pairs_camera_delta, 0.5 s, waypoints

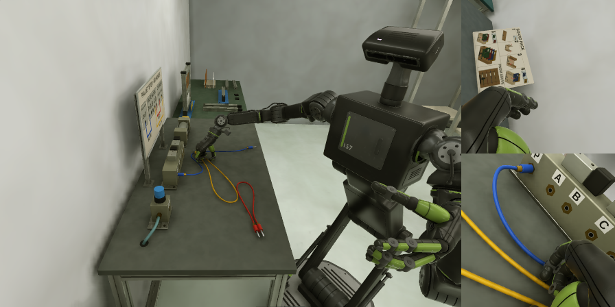R -124 47 1334, 4 92 40, -87 23 -44, 19, tips 17 23 107, 17 71 108, 6 43 74, -10 40 66, -22 39 59. L 235 96 416, -93 -30 19, 35 -65 68, 96, tips 15 12 123, 21 -106 124, 4 -106 125, -13 -107 122, -28 -104 102. Base. Camera 1540, 4 -87 -49

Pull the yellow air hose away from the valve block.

R: position x=+1 y=+4 z=+2 rotation rx=+0.1 ry=+0.0 rz=-0.1 grip=-1 thumb thumb_x=+0 thumb_y=+2 thumb_z=+0 index index_x=+0 index_y=-2 index_z=+0 middle middle_x=+0 middle_y=+0 middle_z=-1 ring ring_x=+0 ring_y=+0 ring_z=+0 little little_x=+0 little_y=+0 little_z=+0 | L: position x=+1 y=+0 z=+0 rotation rx=+0.0 ry=+0.0 rz=+0.1 | base forward=+0 left=+0 turn_left=+0.0
